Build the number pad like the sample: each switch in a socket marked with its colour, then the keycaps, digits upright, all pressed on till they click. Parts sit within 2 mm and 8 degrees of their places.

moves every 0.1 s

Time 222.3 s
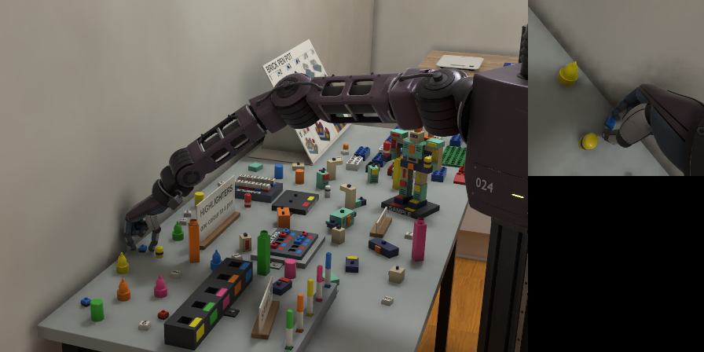C520 R438683635500600500401500514014t513520604i513559606m505536562r492534556l482533550e518603632

hold
hold
R502499499
R503499498i500500499
Ri499499499
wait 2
Rt500504500i500496500
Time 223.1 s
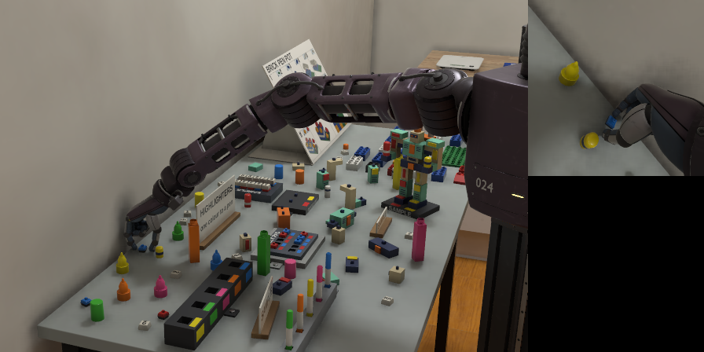C520 R438683634500600500401500514014t513520604i512558605m505536562r492534556l482533550e519603632

hold
Rt500504500
Rt499504500i500496500
Ri500496500
Rt500504500
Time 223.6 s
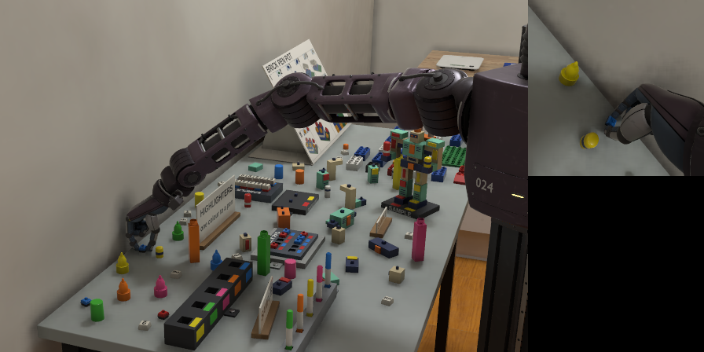C520 R438683634500600500401500514006t512526604i513552605m505536562r492534556l482533550e519603632

Rt500504500i500496500
Rt500502499i500497499
Rt501507497i501492497m500500499r500500498l500500499
Rt501513495i502487495m500500497l500500498
R502499499t501514495i502487495r500500497l501500498
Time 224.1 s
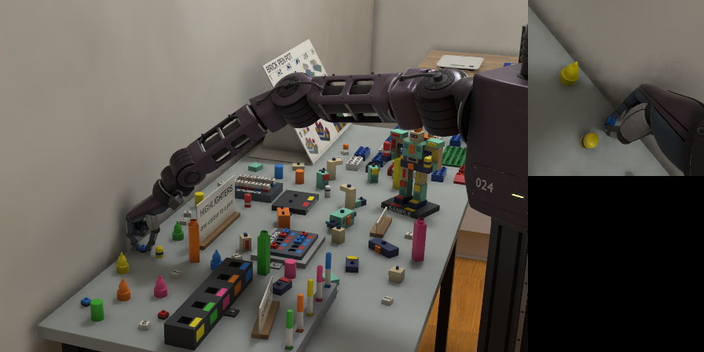C520 R438683634500600500401500514003t512528604i513550605m505537561r492534554l482533549e519603632

R502496498i502488496m500500497l501500498
R503491500t502513496m500500497r500500498l501500498
R506483506r500500498
R510476514500501500500m500500497r500500498l500500498
R515469520500502500500
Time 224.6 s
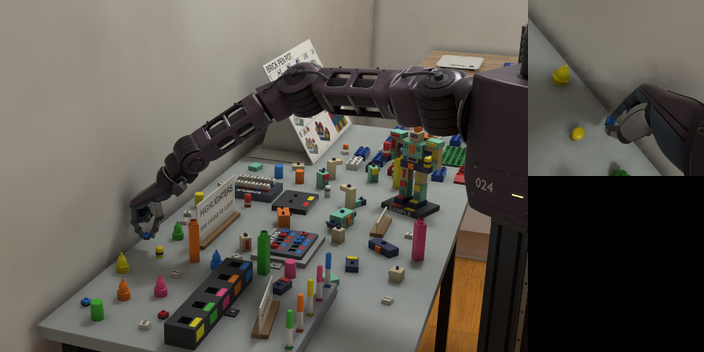C520 R440677637500600501401500514002t512528604i513550605m505537557r492534551l483533546e522599637

R520464522500503500500m500500498r500500498l500500498
R526463515500504500500m500500498r500500498
R530464504500505499500e533483528
R528467487500504499500e529489521
R523471474500504500500m500501498r500501499l500501499
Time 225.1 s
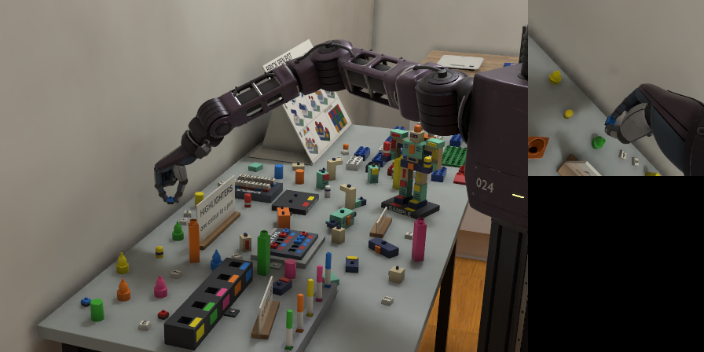C520 R454657641500600501402500522002t512528604i513550605m505537554r492533549l482533544e537590651

R516477471500503500500
R510484475
R504493486
R501498494r499501499l500501499
hold
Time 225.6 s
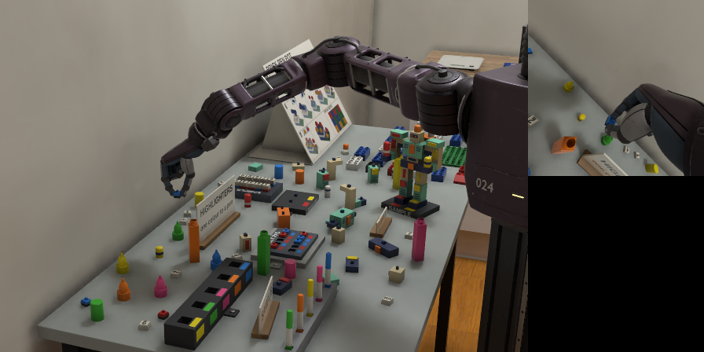C520 R458651633500600501403500524003t512528604i513550605m505538552r492535548l482535543e541588653

hold
R501500499500501500500
hold
B497502500
B487509500
B474518501
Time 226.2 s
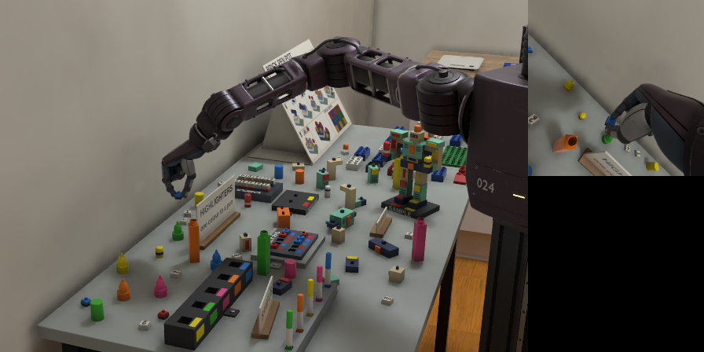C520 R458652633500600501403500525003t512528604i513550605m505538552r491535547l482535543e543588653

B463525501
B457529500
B456529500
B461526501
B472518501
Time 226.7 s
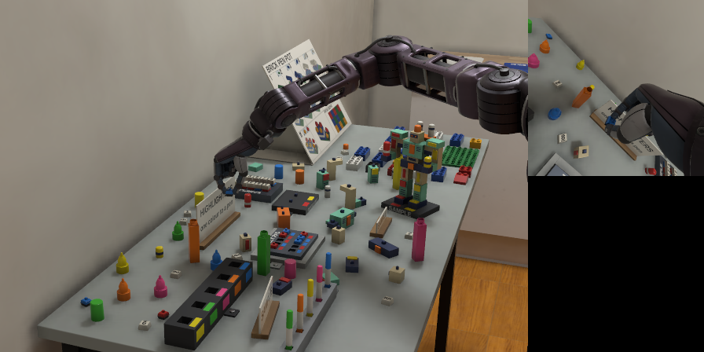C520 R484651635500600501403499525003t512528604i513550605m505538552r491535547l482535543e568588655

B485510500
hold
hold
hold
hold
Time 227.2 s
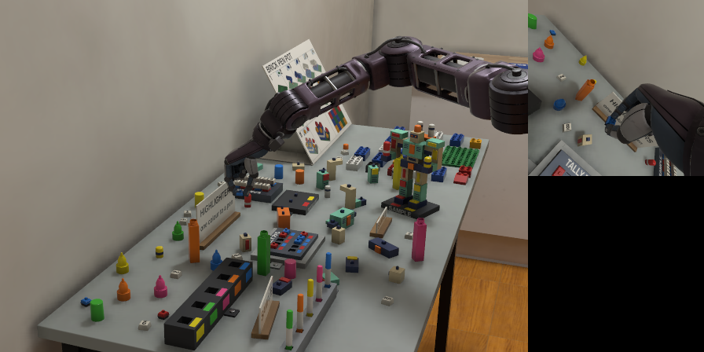C520 R490652635500600501403500525003t512528604i513550605m505538552r491535547l482535543e573588656

hold
hold
hold
R501501499
R509507498500501500500
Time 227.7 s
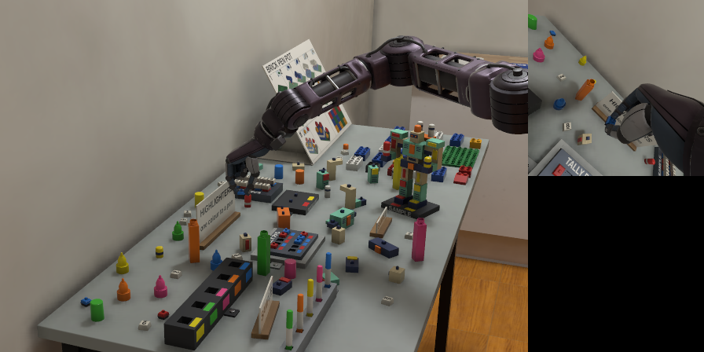C520 R490652635500600501403500525003t512528604i513550605m505538552r491535547l482535543e573588656

R519516498500503500500
R526525497500504500500
R528530497500505499500
R528534497499505499500
R527534497499504500500
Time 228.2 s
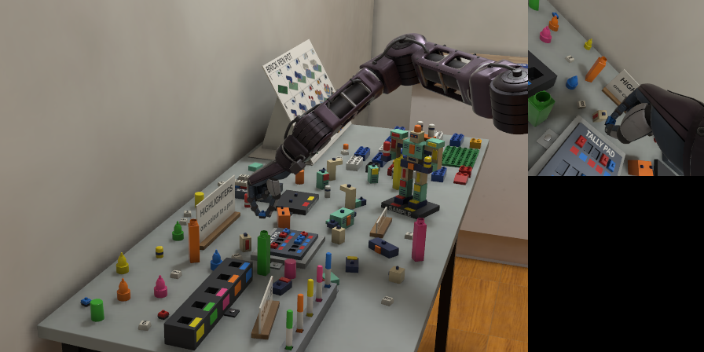C520 R503665634500600500405500532003t512528604i513550605m505538552r491535547l482535543e576588657

R522528497500503500500
R515521498500502500500
R508511498
hold
hold
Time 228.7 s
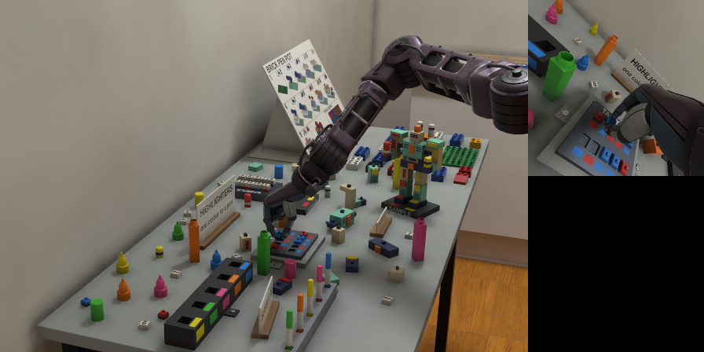C520 R510674634500600500406500534003t512528604i513550605m505538552r491535547l482535543e576589657

hold
hold
R500500500
R499500500
R499500500
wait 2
R500500499
R500500499500501500500
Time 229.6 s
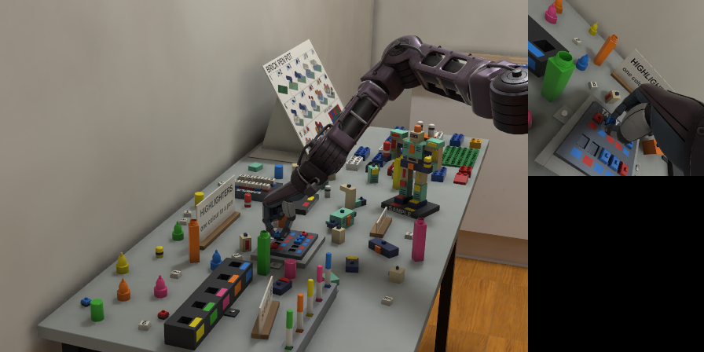C520 R509675634500600500406500534003t512528604i513550605m505538552r491535547l482535543e575589657

R499504501500503500500
R498507502501505500500
R499507501501504500500
R500506499
hold
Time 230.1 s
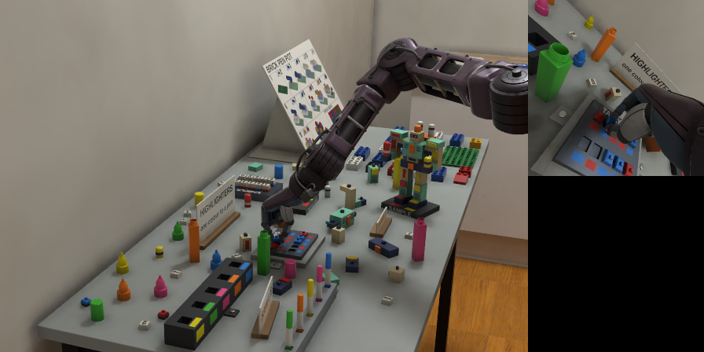C520 R509678635500600500408500539003t512528604i513550605m505538552r491535547l482535543e573590656

hold
hold
Rt501506498i501494498
R501501499499500501500t500501500i500499500
Rt500498500i500502500
Rt500496500i500504500
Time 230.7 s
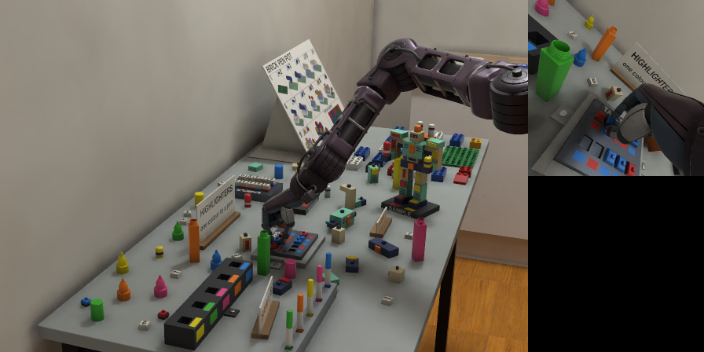C520 R509678635499600500408500539006t512526604i513552605m505538552r491535547l482535543e573590656

R500499500t500494500i500507500m500500502r500500501l500500501
Rt500494500i499507500m500497504l501498502
Rt500496500m500499505r500499505l500499503
R500498499i500502500m500500505r500499504l501498504
R500491499m500500505l500499505
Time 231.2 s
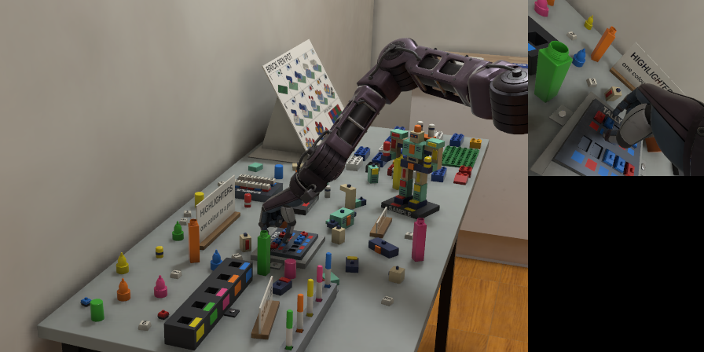C520 R508677635499600500408500539015t512520604i513559605m505536558r491534552l482533547e573590656

R502484498500499498500i500499500m500500504r500500502
R508487496497498492500r500500502l500500501
R512494495495497488500m500500502l501500501e506496503
R509499496496497491500m500501502r500500502e502500501
hold
